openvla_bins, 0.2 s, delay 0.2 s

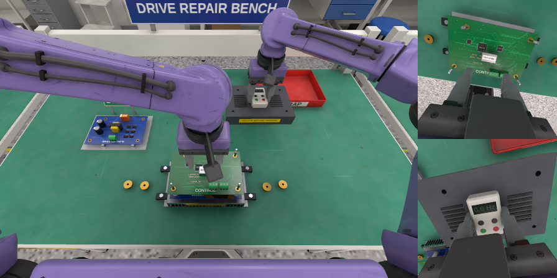R 161 -135 608, 0 57 82, 100 0 0, 47. L -10 53 440, 0 56 83, 100 0 0, 52. Base. Head 0 56. Camera 572, 0 -57 -83

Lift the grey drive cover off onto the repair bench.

128 135 139 128 128 128 82 128 128 128 128 128 128 141 128 128 128 128 128
